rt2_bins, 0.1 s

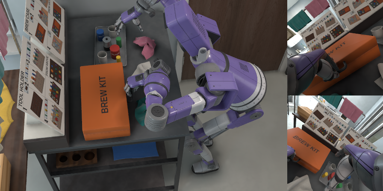R 440 -179 1089, 0 0 -100, 100 0 0, 96, tips 15 -12 123, 21 106 124, 4 106 125, -13 107 122. L 461 24 874, 23 0 -97, -97 0 -23, 3, tips 15 -38 125, 21 -56 125, 4 -56 126, -13 -54 122. Base. Camera 523 1233 2507, -6 -58 -81, -99 12 -2

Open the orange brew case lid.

0 128 128 128 128 128 128 0 128 128 128 128 128 128 128 128 128 128 128 128 128 128 128 128 128 128 255 128 130 128 128 125 129 128 128 128 128 126 129 128 128 128
